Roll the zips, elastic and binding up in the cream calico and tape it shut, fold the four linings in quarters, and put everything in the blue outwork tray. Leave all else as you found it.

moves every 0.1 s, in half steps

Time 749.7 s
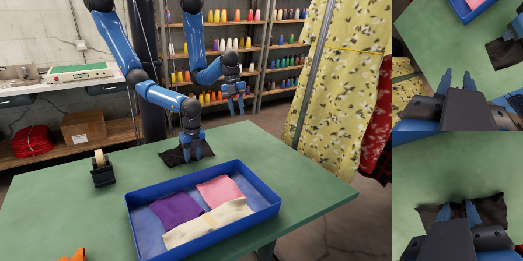C530 R496638430500600500408500460037e436568482 L543599457516593466408527529030e504582541

R500504500500500500495
hold
R498504501500500500495
hold
R498504501500500500497
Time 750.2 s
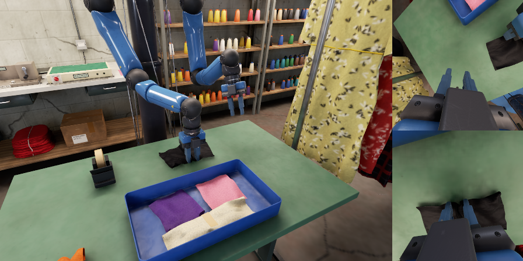C530 R496638430500600500408500460025e436568482 L543599457516593466408527529030e504582541

hold
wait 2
R500504500
hold
hold
R498500501500500500504
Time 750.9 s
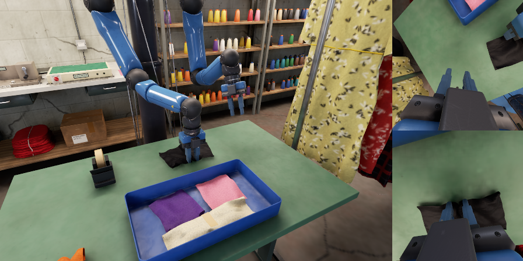C530 R496638430500600500408500460025e436568482 L543599457516593466408527529030e504582541

R498496501500500500507
R499494502
R499494504
R495496509
R495498511
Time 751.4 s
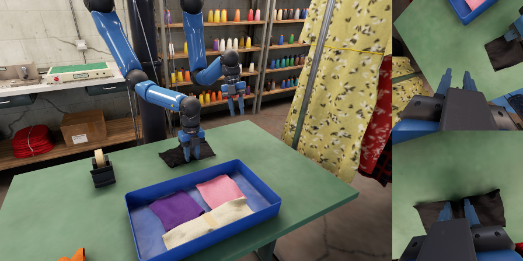C530 R495637431500600500408500460032e435569483 L543599457516593466408527529030e504582541

R492500514
R490498520
R489500524
R489500524
R489500522
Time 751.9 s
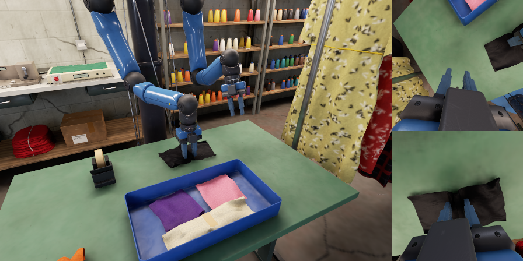C530 R492637437500600499408500460032e431573488 L543599457516593466408527529030e504582541

R492498519
R494500513
R495502509
R497502510
R498502508
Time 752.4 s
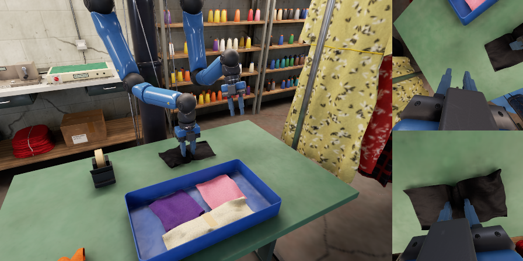C530 R491637440500600500408500460032e428575490 L543599457516593466408527529030e504582541

hold
hold
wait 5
R500502500
R499506502
R501506502
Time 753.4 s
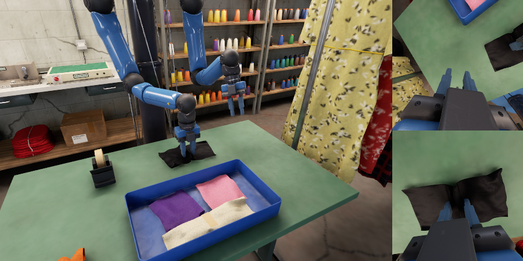C530 R491638440500600500408500460032e428575491 L543599457516593466408527529030e504582541

R501504502
hold
R499504502502500501495
hold
hold
